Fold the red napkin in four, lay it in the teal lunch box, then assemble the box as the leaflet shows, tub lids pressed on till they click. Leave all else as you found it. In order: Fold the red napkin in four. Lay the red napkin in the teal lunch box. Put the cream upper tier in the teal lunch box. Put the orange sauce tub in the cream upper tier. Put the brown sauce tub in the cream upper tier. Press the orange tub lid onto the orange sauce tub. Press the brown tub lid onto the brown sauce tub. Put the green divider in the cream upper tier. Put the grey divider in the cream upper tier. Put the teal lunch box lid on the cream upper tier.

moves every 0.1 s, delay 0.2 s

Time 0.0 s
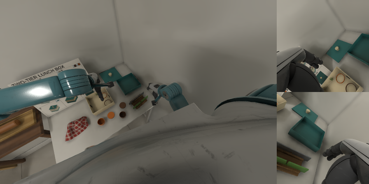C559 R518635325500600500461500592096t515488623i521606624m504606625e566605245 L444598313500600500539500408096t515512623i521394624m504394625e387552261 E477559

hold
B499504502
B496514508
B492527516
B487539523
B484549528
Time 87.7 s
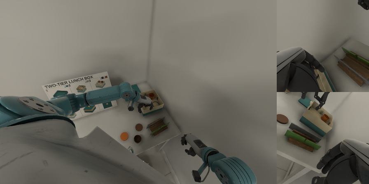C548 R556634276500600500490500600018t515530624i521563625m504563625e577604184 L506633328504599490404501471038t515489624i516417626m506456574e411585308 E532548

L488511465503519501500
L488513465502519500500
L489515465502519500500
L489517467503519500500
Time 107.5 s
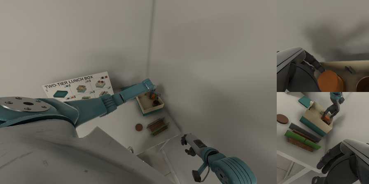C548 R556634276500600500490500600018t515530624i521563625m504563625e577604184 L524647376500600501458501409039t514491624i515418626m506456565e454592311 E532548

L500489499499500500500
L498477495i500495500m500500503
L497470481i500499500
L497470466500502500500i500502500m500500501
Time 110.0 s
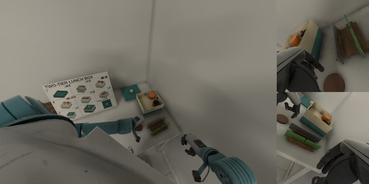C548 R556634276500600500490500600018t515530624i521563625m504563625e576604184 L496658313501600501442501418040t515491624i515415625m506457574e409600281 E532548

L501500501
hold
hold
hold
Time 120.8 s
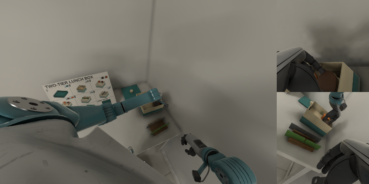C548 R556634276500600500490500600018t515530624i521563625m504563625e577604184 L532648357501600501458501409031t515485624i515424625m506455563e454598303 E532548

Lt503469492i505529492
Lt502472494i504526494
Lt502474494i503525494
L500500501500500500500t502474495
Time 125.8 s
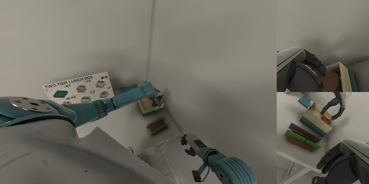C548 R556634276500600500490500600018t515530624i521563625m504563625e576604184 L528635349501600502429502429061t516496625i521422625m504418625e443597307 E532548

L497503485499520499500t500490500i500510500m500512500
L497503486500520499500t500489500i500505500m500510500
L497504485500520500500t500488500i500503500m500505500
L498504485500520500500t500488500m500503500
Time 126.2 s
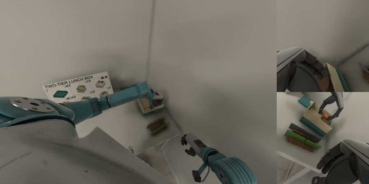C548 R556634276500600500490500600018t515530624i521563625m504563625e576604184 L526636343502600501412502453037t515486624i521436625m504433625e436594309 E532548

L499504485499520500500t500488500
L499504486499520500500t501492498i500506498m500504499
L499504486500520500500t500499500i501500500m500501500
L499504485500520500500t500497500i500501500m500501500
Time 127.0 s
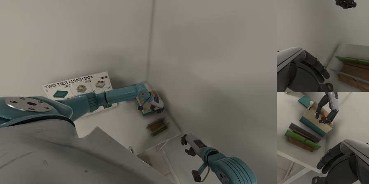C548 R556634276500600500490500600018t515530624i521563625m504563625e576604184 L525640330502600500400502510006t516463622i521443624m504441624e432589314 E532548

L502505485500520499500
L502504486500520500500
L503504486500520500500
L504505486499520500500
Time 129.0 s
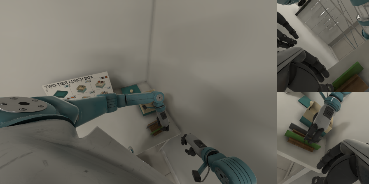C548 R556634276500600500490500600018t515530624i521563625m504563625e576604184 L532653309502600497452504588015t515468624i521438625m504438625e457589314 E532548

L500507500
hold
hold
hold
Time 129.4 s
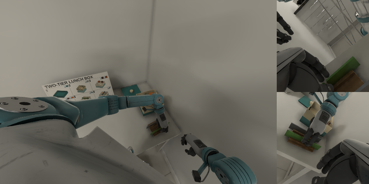C548 R556634276500600500490500600018t515530624i521563625m504563625e576604184 L532657309502600497452504588015t515468624i521438625m504438625e459591312 E532548

Lt500496500i500503500m500505500
hold
Lt500496500i500504500m500505500
Lt500496500i500504500m500505500
Lt500496500i500504500m500505500
Lt500496500i500504500m500505500
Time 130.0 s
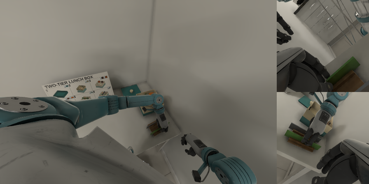C548 R556634276500600500490500600018t515530624i521563625m504563625e576604184 L532657309502600497452504588008t515465624i521441625m504442625e458591312 E532548

Lt500501500i500504500m500501500
Li500504500
Lt500497499i499500500m500502499
Lt500491498i499501499m500503499
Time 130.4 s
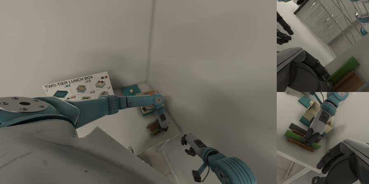C548 R556634276500600500490500600018t515530624i521563625m504563625e576604184 L532657309502600497452504588002t515463625i521446625m504446626e458591312 E532548

Lt501488496i499503498m500504498
Lt501489497i500506498m500505498
L500492501500499500500i500506498
L500478503500497500500
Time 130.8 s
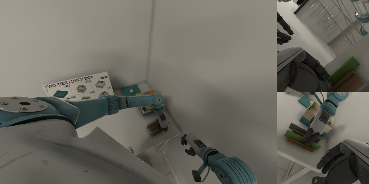C548 R556634276500600500490500600018t515530624i521563625m504563625e576604184 L532657309502600497452504588000t515461624i521446625m504446626e458591312 E532548

L498470507500493500500
L496471511500487500500e480492512
L496475515500483500500
L495478517499482500500
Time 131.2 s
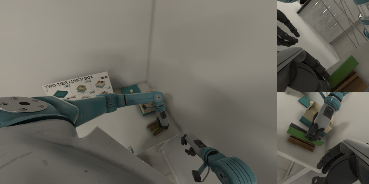C548 R556634276500600500490500600018t515530624i521563625m504563625e576604184 L532650310502600497448503585000t515461624i521446625m504447626e455589314 E532548

L495480518499481500500
L494481519500481500500
L494482520500481500500
L494483522500482500500
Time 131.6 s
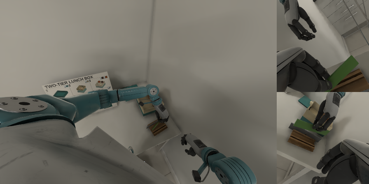C548 R556634276500600500490500600018t515530624i521563625m504563625e576604184 L530640317503600498427504569000t515461624i521446625m504447626e446587318 E532548

L494485522500482500500
L493486523500481500500
L493488524500481500500
L493490525500482500500
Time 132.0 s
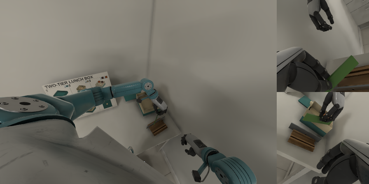C548 R556634276500600500490500600018t515530624i521563625m504563625e576604184 L527633326503600499412503547000t515461624i521446625m504447626e438584319 E532548

L493492526500482500500
L492493526500481500500
L492495526500481500500
L492497527500482500500
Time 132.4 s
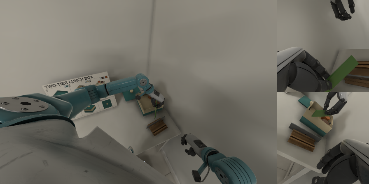C548 R556634276500600500490500600018t515530624i521563625m504563625e576604184 L524628336503600499402503521000t515461624i521446625m504447626e433583320 E532548

L493500527500482500500
L493502527501481499500
L492505526501481500500
L492508526500481500500
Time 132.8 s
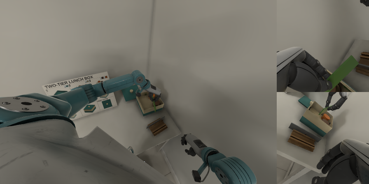C548 R556634276500600500490500600018t515530624i521563625m504563625e576604184 L521627347503600500400503494000t515461624i521446625m504447626e430582320 E532548

L494512524500485500500
L495518520500491500500
L496516514501496500500
L498508506
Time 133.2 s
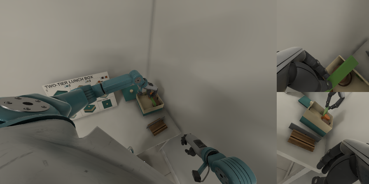C548 R556634276500600500490500600018t515530624i521563625m504563625e576604184 L518630358504600501405504469000t515461624i521446625m504447626e430583319 E532548

L499502501
hold
L500500500
Lt500490497
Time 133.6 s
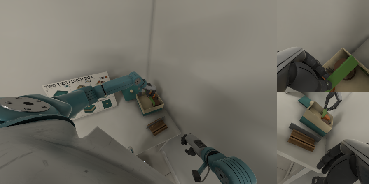C548 R556634276500600500490500600018t515530624i521563625m504563625e576604184 L517635362504600501406504465000t515461624i521446625m504447626e430584318 E532548

L502499500497503499500
L503500500495505498500
L502503500497504498500
L500506500499502499500
L499505502
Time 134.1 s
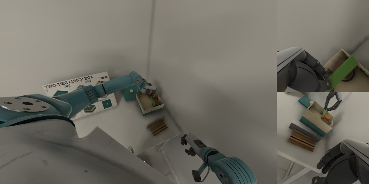C548 R556634276500600500490500600018t515530624i521563625m504563625e576604184 L518635362505600498405504469000t515461625i521446625m504447626e431583319 E532548

L499502504
L499502502504500502500
L500503499507500503500
L501505498
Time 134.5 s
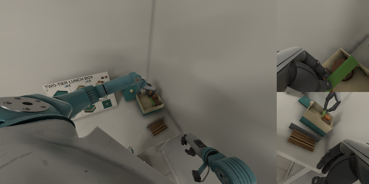C548 R556634276500600500490500600018t515530624i521563625m504563625e576604184 L517636362506600497405504470000t515461625i521446625m504447626e432584319 E532548

L501507498
L500510499
L500512498
L500515499
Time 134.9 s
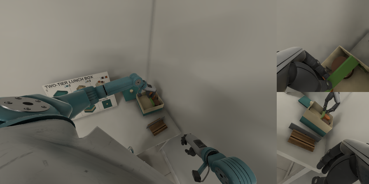C548 R556634276500600500490500600018t515530624i521563625m504563625e576604184 L518638362503600503405504470000t515461625i521446625m504447626e432584318 E532548

L500517500
L500516500
L500514500
L500508500
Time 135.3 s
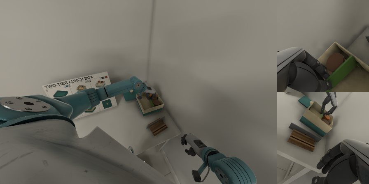C548 R556634276500600500490500600018t515530624i521563625m504563625e576604184 L518644362503600503404504471000t515461625i521446625m504447626e433586317 E532548

L500503500
hold
hold
Lt500495499i500503499m500503499
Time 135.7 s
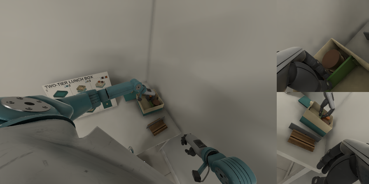C548 R556634276500600500490500600018t515530624i521563625m504563625e576604184 L518648362503600503404504471000t515461625i521446625m504447626e434587316 E532548

Lt500501500i500501500m500501500
Li500499500m500499500
Lt500501500i500498500m500498500
Lt500501500i500497500m500497500
Lt500503500i500497500m500497500
Lt500507500i500494500m500492500
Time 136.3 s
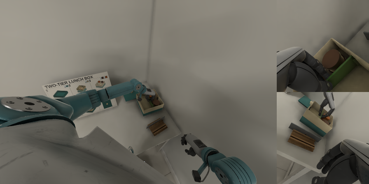C548 R556634276500600500490500600018t515530624i521563625m504563625e576604184 L518648362503600503404504471003t515463625i521445625m504445626e434587316 E532548

Lt500505499m500493499
hold
Lt500501500m500499500
L501491498
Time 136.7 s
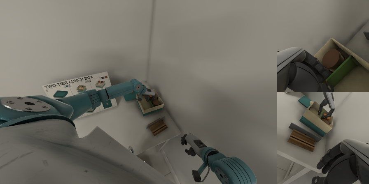C548 R556634276500600500490500600018t515530624i521563625m504563625e576604184 L518648362503600503405504471015t515468624i521439625m504438625e434587316 E532548

L502475496
L502468493500505500500e490489509
L504476487500513500500e494489509
L506486483500518500500
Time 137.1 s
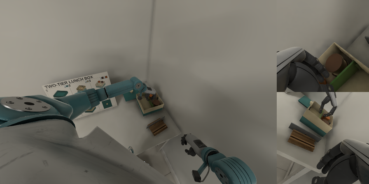C548 R556634276500600500490500600018t515530624i521563625m504563625e576604184 L518642361503600503404504471016t515469625i521438625m504438626e433586317 E532548

L507491481500520500500
L506493480499520500500
L507495479499520500500
L507497479499520500500
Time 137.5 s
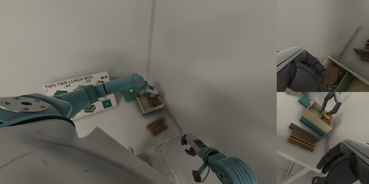C548 R556634276500600500490500600018t515530624i521563625m504563625e576604184 L520636354504600503400504496016t515469625i521438625m504438626e432583320 E532548

L507499479499520500500
L507501479499520500500
L507502479500520500500
L507504479500520501500
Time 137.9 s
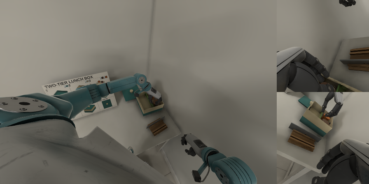C548 R556634275500600500490500600018t515530624i521563625m504563625e576604184 L523635345504600500403504525016t515469625i521438625m504438626e435582321 E532548

L506506480500520501500
L506507480499520500500
L506509481499519500500
L507510481500519501500
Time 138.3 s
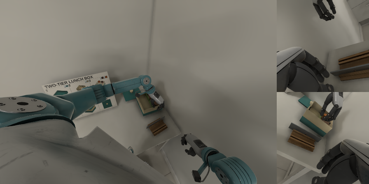C548 R556634275500600500490500600018t515530624i521563625m504563625e576604184 L526637336504600499415503552016t515469625i521438625m504438626e441583321 E532548

L506512482500520501500
L506513483500520500500
L505514484500520500500
L505517486500517501500
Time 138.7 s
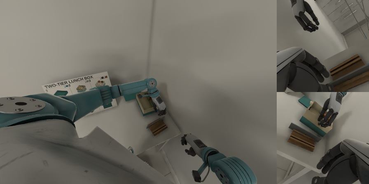C548 R556634275500600500490500600018t515530624i521563625m504563625e576604184 L528641328503600498433503574016t515469625i521438625m504438626e449583320 E532548

L504521488500512501500
L503518492500507500500
L501510496
hold
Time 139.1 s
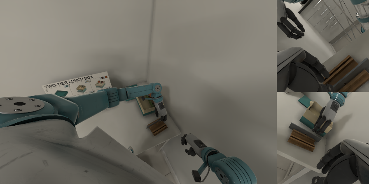C548 R556634275500600500490500600018t515530624i521563625m504563625e576604184 L530649323502600497451503587016t515469625i521438625m504438626e459584318 E532548

hold
hold
L499509501500499500500
L499517501
L500517500500499500500
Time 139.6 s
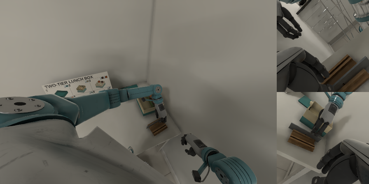C548 R556634276500600500490500600018t515530624i521563625m504563625e576604184 L531650322502600497452504588016t515469625i521438625m504438626e460585317 E532548

L500513500
L500507500
L500503500
hold
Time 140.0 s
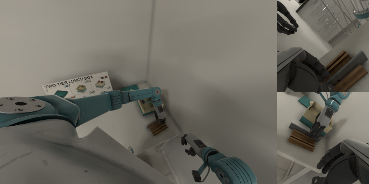C548 R556634275500600500490500600018t515530624i521563625m504563625e576604184 L530656322502600497451504587016t515469625i521438625m504438626e463586315 E532548

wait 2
Lt500494500i500505500m500506500
hold
Lt500494500i500506500m500506500
Lt500494500i500506500m500506500
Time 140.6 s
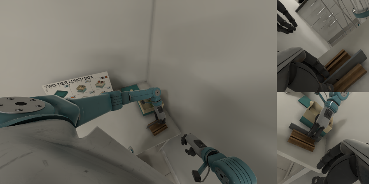C548 R556634275500600500490500600018t515530624i521563625m504563625e576604184 L530657322502600497451503587011t515467625i521440626m504441626e463586315 E532548

Lt500495500i500506500m500506500
Lt500497499m500503499
Lt500495497i500503498
Lt501490496i499504497m501502497
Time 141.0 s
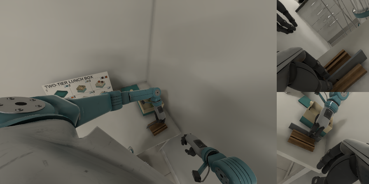C548 R556634275500600500490500600018t515530624i521563625m504563625e576604184 L530657322502600497451504587001t515462625i521446626m504446627e463586315 E532548

Lt501487496i499505497m501503498
Lt501489496
L500491500500498500500t501490497i500507498
L500476501500494500500m500504498
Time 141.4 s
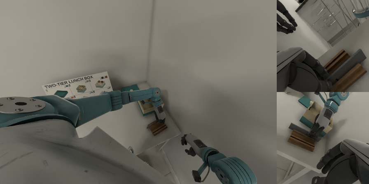C548 R556634275500600500490500600018t515530624i521563625m504563625e576604184 L530657322502600497451503587000t515461624i521446625m504446625e463586315 E532548

L499470502500489500500
L499475503500485500500e475496508
L499481503499482500500
L499483504499480500500
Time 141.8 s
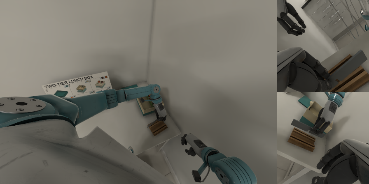C548 R556634276500600500490500600018t515530624i521563625m504563625e577604184 L530648323502600498441503581000t515461624i522446626m504446625e457586317 E532548

L498485504499480500500
L498485504500480500500
L498484505500480500500
L499484505500481499500
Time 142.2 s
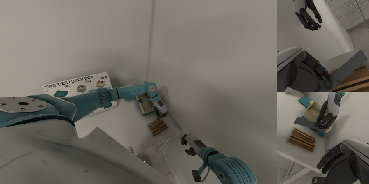C548 R556634276500600500490500600018t515530624i521563625m504563625e576604184 L530641324503600498421503561000t515461624i522446626m504446625e447586318 E532548

L499484506500481499500
L498485506500480500500
L498485507499480500500
L499485507499481500500
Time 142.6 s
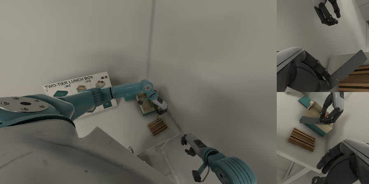C548 R556634276500600500490500600018t515530624i521563625m504563625e576604184 L529635327503600499407504537000t515461624i522446626m504446625e439585319 E532548

L499486508500481500500
L499487508500480500500
L498487509500480500500
L498487510500480500500
